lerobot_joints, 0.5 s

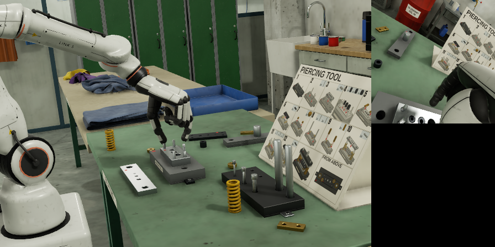R joints -23 -23 136 -49 48 49, 469 97 98, 2 0 -100, 96 -28 2, 23, tips 21 35 177, 22 96 178, 9 61 96, -14 59 84, -31 57 77. Torso joints 397. Base. Camera 128 -1206 469, 27 93 -24, 95 -30 -9
{"j1.pos": -22.9, "j2.pos": -22.8, "j3.pos": 135.7, "j4.pos": -48.6, "j5.pos": 48.2, "j6.pos": 48.7, "grip.pos": 17, "thumb_x.pos": 21.4, "thumb_y.pos": 34.8, "thumb_z.pos": 176.6, "index_x.pos": 21.5, "index_y.pos": 96.4, "index_z.pos": 178.2, "middle_x.pos": 9.5, "middle_y.pos": 61.5, "middle_z.pos": 96.0, "ring_x.pos": -14.5, "ring_y.pos": 59.0, "ring_z.pos": 84.2, "little_x.pos": -30.8, "little_y.pos": 56.6, "little_z.pos": 76.8, "t1.pos": 397.3, "forward.pos": 0.0, "left.pos": 0.0, "turn_left.pos": 0.0}

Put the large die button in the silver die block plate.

{"j1.pos": -28.6, "j2.pos": -8.4, "j3.pos": 119.5, "j4.pos": -50.5, "j5.pos": 53.8, "j6.pos": 50.5, "grip.pos": 22, "thumb_x.pos": 21.5, "thumb_y.pos": 30.4, "thumb_z.pos": 176.6, "index_x.pos": 21.0, "index_y.pos": 101.4, "index_z.pos": 178.2, "middle_x.pos": 8.8, "middle_y.pos": 61.7, "middle_z.pos": 103.3, "ring_x.pos": -14.4, "ring_y.pos": 57.3, "ring_z.pos": 93.4, "little_x.pos": -29.9, "little_y.pos": 56.5, "little_z.pos": 82.2, "t1.pos": 397.2, "forward.pos": -0.1, "left.pos": -0.1, "turn_left.pos": 0.0}
